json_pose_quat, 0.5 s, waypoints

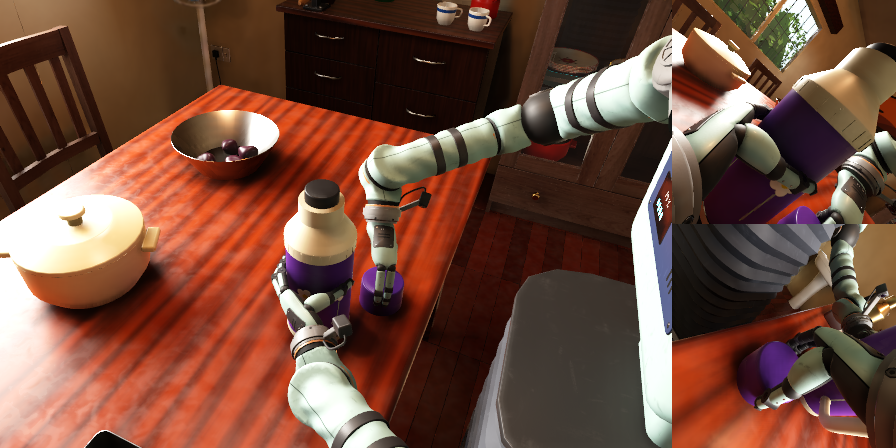R 365 -208 41, 0 1 -100, -32 95 1, 69, tips 13 -3 105, 18 79 105, 3 79 105. L 446 -106 128, -5 -100 3, -100 5 0, 81, tips 13 11 102, 18 -98 99, 4 -99 101. Base. Camera 227 407 674, 28 -73 -63, -92 -38 4
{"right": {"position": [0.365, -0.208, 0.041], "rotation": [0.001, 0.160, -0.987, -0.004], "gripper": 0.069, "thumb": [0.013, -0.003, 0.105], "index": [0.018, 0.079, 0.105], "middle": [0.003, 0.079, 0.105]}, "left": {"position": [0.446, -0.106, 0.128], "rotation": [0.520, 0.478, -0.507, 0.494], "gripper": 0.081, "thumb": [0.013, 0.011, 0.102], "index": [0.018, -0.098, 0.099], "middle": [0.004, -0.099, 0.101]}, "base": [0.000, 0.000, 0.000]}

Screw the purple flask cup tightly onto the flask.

{"right": {"position": [0.369, -0.205, 0.226], "rotation": [-0.001, 0.292, -0.956, -0.001], "gripper": 0.054, "thumb": [0.012, 0.023, 0.106], "index": [0.017, 0.059, 0.105], "middle": [0.003, 0.067, 0.104]}, "left": {"thumb": [0.012, -0.034, 0.101], "index": [0.017, -0.075, 0.105], "middle": [0.004, -0.080, 0.104]}}
